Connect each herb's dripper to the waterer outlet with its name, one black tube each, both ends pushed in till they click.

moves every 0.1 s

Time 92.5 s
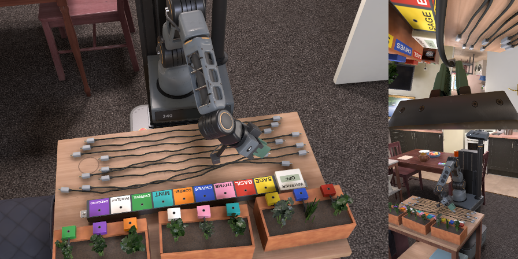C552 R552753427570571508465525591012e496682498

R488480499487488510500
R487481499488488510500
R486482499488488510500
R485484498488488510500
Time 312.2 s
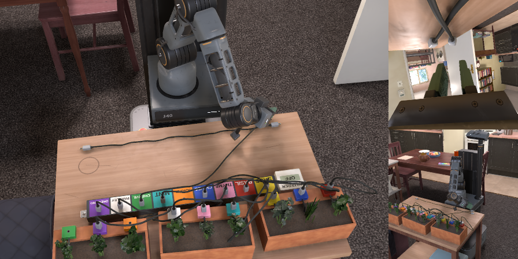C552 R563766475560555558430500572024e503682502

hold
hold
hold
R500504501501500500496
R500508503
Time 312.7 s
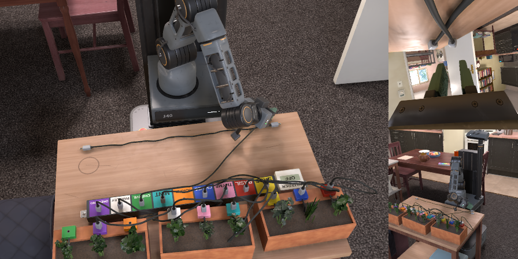C552 R563767476560554559430500572024e504682501

R500512504500501500500
R500514504500502500500
R500514503
R500512502
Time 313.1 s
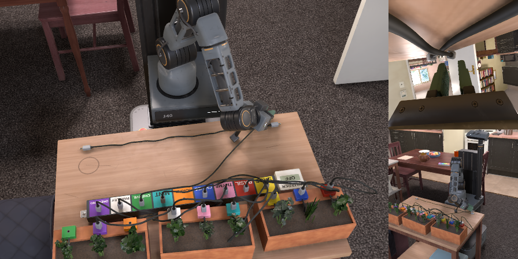C552 R563773477561554558431499573020e505683499

R499509501
R500508500
R500507500
R500506500
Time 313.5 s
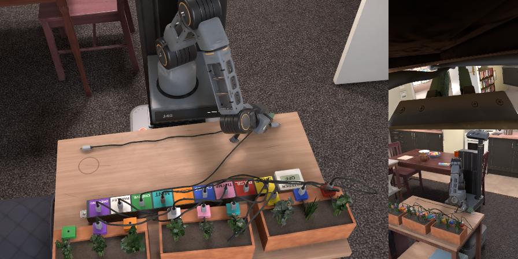C552 R563777478561554558431500573020e506685497

R500504500
hold
hold
R500502500500500500480
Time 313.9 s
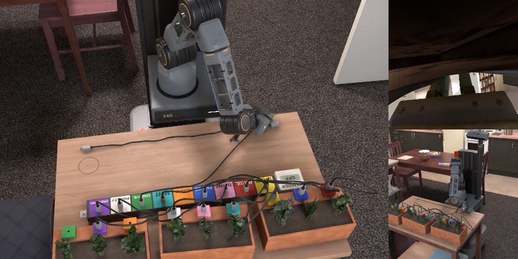C552 R563777478561554558431499573020e506685497

hold
hold
hold
R501502499
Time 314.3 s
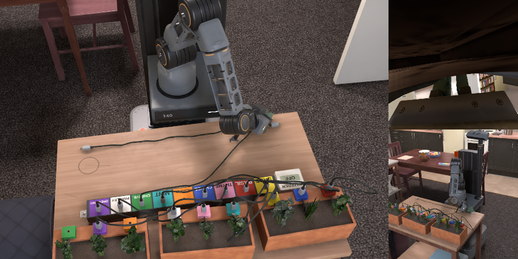C552 R563777478561554558431499573013e506685497

hold
hold
hold
R499495497
R496487495
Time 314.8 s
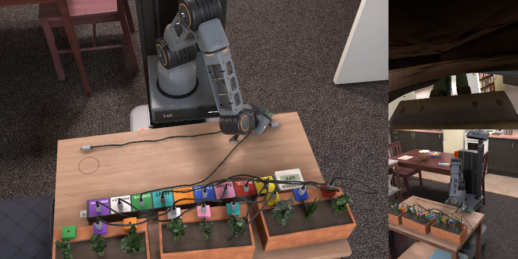C552 R563777478561554558431499573012e506685497

R492478493499500500500
R488472490498500501500
R482467486497499502500
R477463482495498503500
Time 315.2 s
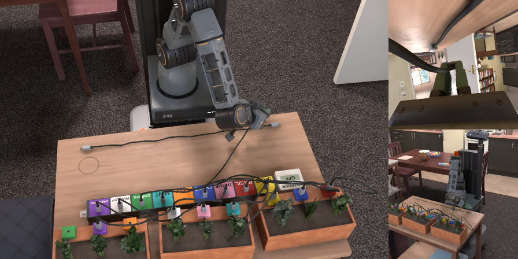C552 R558766473560556557431501573012e501681503

R472462478492497505500
R468463476490497507500
R464465474489497508500
R463468473488496508500
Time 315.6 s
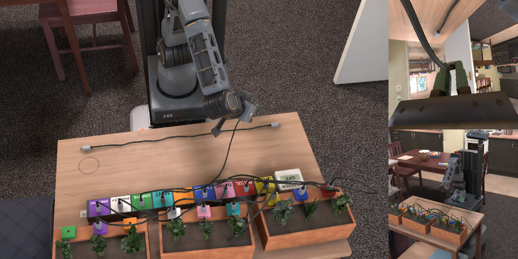C552 R545750464553568551428504570012e494677510

R461472471488496508500
R460475470488496508500
R459478470488496508500
R458479470487496509500
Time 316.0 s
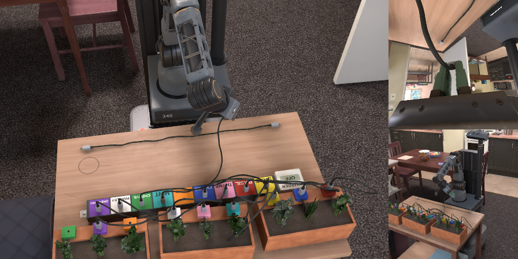C552 R528739452542581540424507565012e491677512

R457481469487496509500
R457482469487496508500
R457484468488496508500
R457485468487496509500
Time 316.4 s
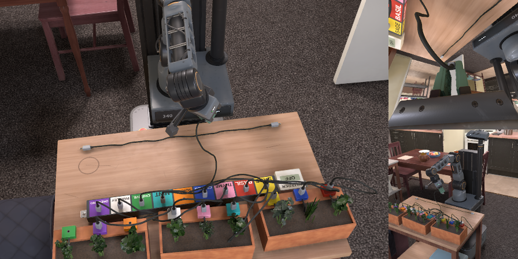C552 R510731439530592527420509559012e489677510

R456487468487496509500
R456488468487496508500
R456489468488496508500
R456491467488496509500
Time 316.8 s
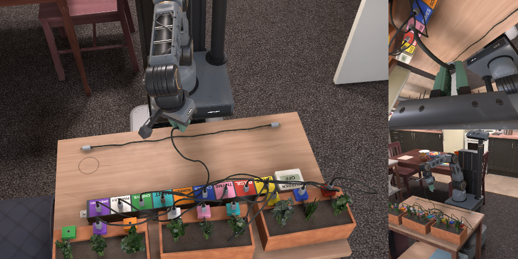C552 R494726428519597513416510554012e486679506

R455492467487496509500
R454494467487496508500
R455495467487496508500
R455497466487496508500
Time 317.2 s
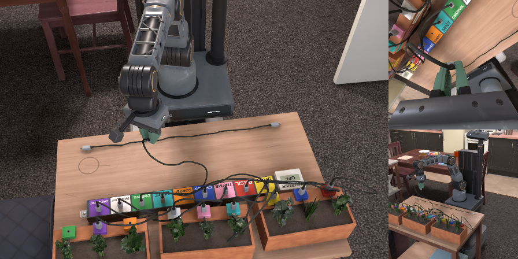C552 R473722413506600494412508547012e482681500

R455498466487496509500
R454500466487496509500
R454502466487496509500
R455505466487496508500
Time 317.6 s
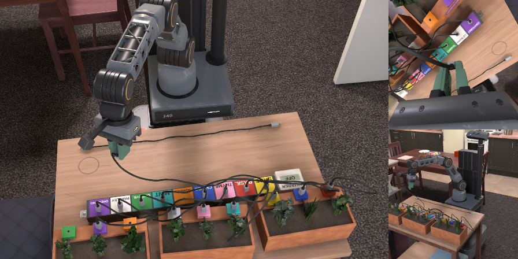C552 R454722400495597477409505541012e477685493

R457508465487496508500
R458512464487496508500
R460518463488496508500
R463523463488496508500
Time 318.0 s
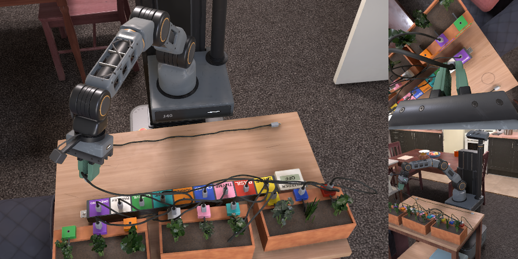C552 R437726386486591460407501536012e471692485

R469528466490497506500
R475529470493498504500
R482529475496499503500
R489527480
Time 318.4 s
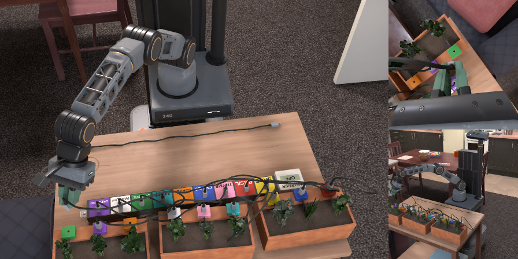C552 R425737374482585451406498533012e465701477

R494521486
R496516490
R498508495
hold
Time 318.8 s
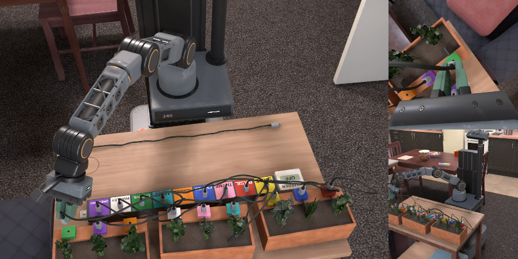C552 R423744369481585451406498533012e464706473

hold
hold
hold
R501505499499501500500
R501510499499502500500
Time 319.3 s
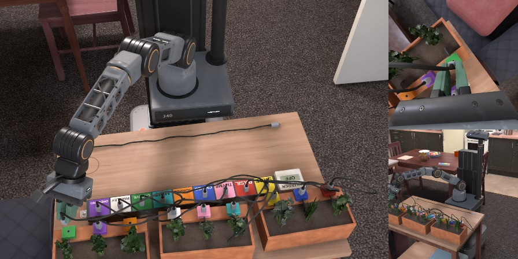C552 R424745369481584450406498534012e464706473

R501513498500503500500
R501511499500502500500
R501510499
R500507500
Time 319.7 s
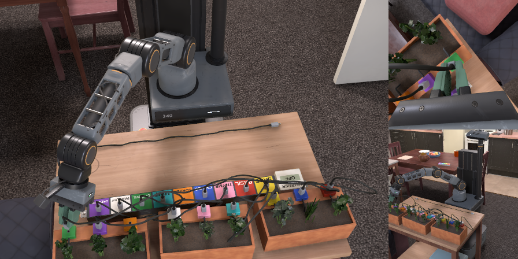C552 R424750369479584450407498536012e464706473

R500506499
R500506500
R500505500
R500505500
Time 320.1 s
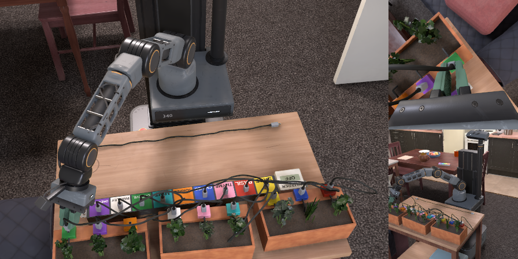C552 R424752369479584450407498536012e464706473

R500507500501501499500
R500510500502501499500
R500512500503500499500
R500514500
R500515500
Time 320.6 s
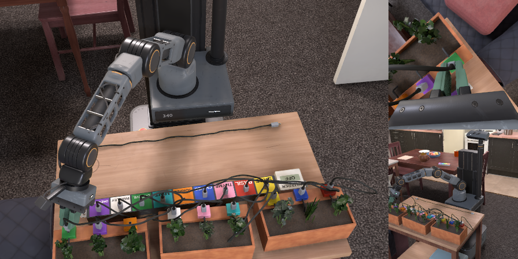C552 R424752369479584450407498536012e464706473

R500517500504500499500
hold
R500518500
R500518500504500498500
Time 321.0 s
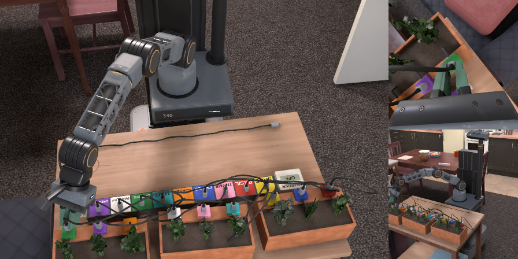C552 R424752369479584450407498536013e464707473

hold
hold
hold
R500510500502500499500
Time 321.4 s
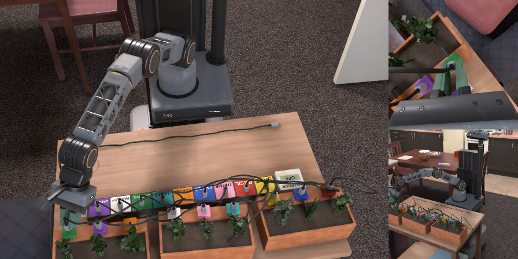C552 R424753369479584450407498536012e464707472

R501504500500500500500
R501501500
R501498500
R500497499501501499500
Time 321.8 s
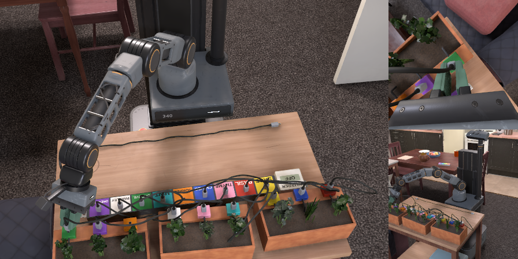C552 R424752369479584450407498536012e464706473

R499497498500503500500
R499501498
R500503499
R500505500
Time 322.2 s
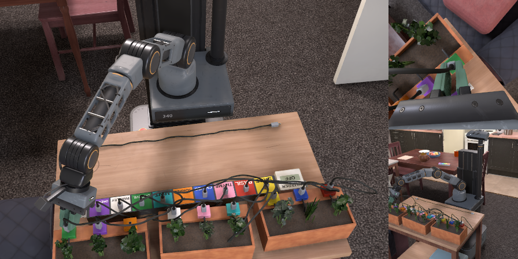C552 R424752368478584451408498539012e464707472

R500506500
R500507500501500499500
R500510500502500499500
R500511500503500499500
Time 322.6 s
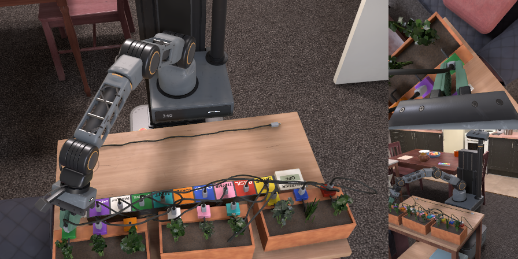C552 R424754368478584451408498539012e464707472

R501510500
R501512500
R501511500502500499500
R501510501
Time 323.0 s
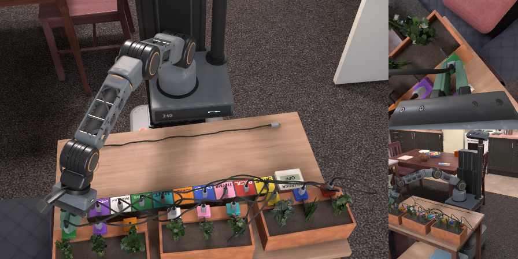C552 R424755368478584451408498539012e464708472

R501511501503500499500
hold
hold
R501507501502500499500
R501503501500500499500
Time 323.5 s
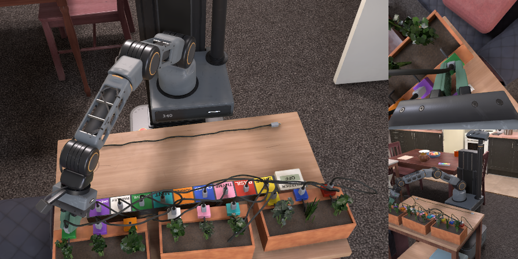C552 R424755368478584451408498539012e464708472

R501500501500500500500
R501499500
hold
R500500500
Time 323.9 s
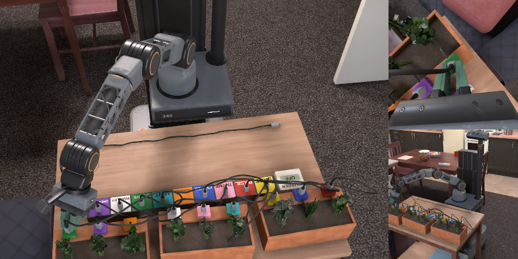C552 R424755368478585452408498539012e464708472

R500501500
hold
hold
R500501500500499500512
hold
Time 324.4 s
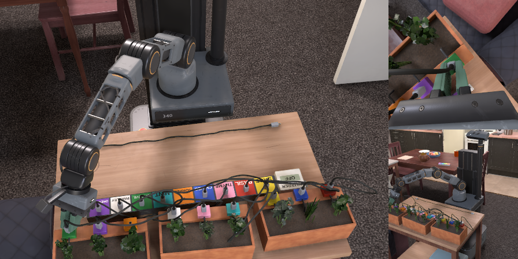C552 R424755368478584451408498538012e464707472

R501501500500500500500
hold
hold
hold
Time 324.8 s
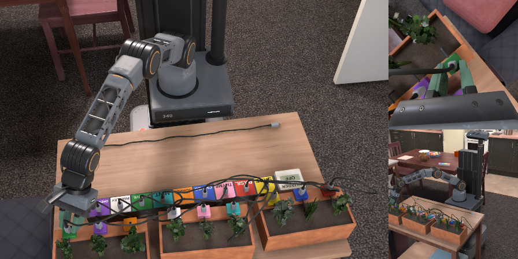C552 R424755368478584451408498538024e464707472

R500495502
R502489505
R504480510500499500500
R506474514502498501500
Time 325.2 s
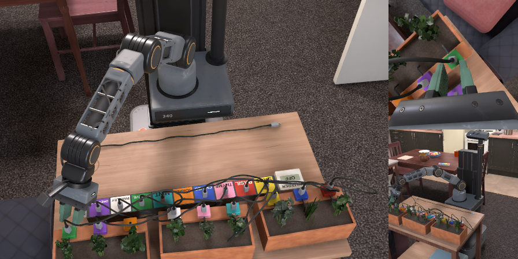C552 R425749371478584451407498538024e465704474

R506470517504495504500
R507470519508491507500
R506471518510489508500
R505474517511488509500
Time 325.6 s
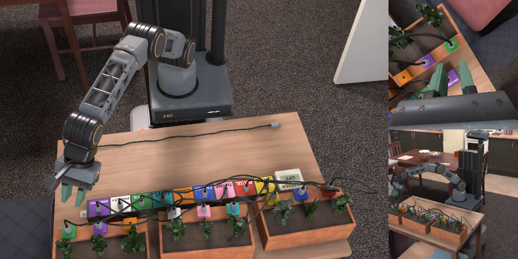C552 R428737378476587458404485525024e468698479

R505477516511487509500
R505480517511487510500
R504480517511487510500
R504481519512487509500
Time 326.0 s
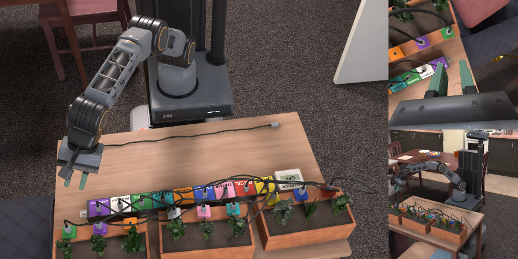C552 R430728386470590467405470502024e470694482

R503482521512487509500
R502485523511487510500
R501488524511487510500
R500491525511487509500
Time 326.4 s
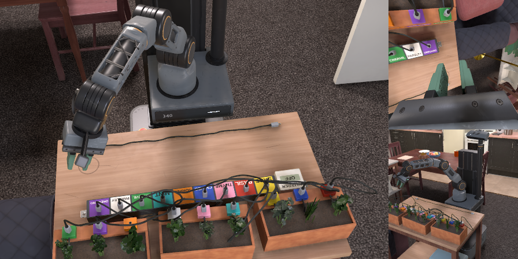C552 R430722395464590475412458479024e473690487

R499495526512487509500
R498499527511487510500
R498503526511487510500
R497505527511488509500
